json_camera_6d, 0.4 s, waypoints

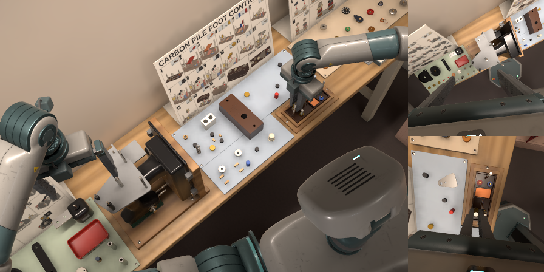R 297 -102 1387, 9 44 90, 63 67 -39, 14. L -263 99 938, 9 44 89, 94 -34 7, 128. Base. Camera 1260, -9 -44 -90
{"right": {"position": [0.297, -0.102, 1.387], "rotation": [0.769, -0.601, 0.217, 0.633, 0.670, -0.389], "gripper": 0.014}, "left": {"position": [-0.263, 0.099, 0.938], "rotation": [-0.331, -0.834, 0.440, 0.939, -0.336, 0.071], "gripper": 0.128}, "base": [0.000, 0.000, 0.000]}

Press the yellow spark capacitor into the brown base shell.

{"right": {"position": [0.298, -0.098, 1.396], "rotation": [0.766, -0.605, 0.220, 0.637, 0.665, -0.389], "gripper": 0.000}, "left": {"position": [-0.263, 0.099, 0.938], "rotation": [-0.331, -0.835, 0.440, 0.939, -0.335, 0.072], "gripper": 0.128}, "base": [0.000, 0.000, 0.000]}
